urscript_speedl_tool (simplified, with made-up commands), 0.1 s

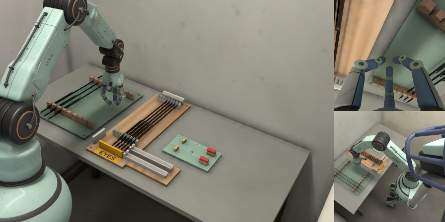R -183 920 1364, 1 100 1, -84 0 54, 19, tips 0 -18 147, 15 9 147, -15 9 146. Base. Camera 989, 3 58 82, 100 -5 0

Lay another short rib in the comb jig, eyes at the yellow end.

speedl(in_tool([0.018, 0.231, -0.004, 0.00, 0.00, 0.00]), a=5)
rq_move(220)
set_thumb([0.000, 0.000, 0.000])
set_index([0.000, 0.000, 0.000])
set_middle([0.000, 0.000, 0.000])
set_base([0.000, 0.000, 0.00])
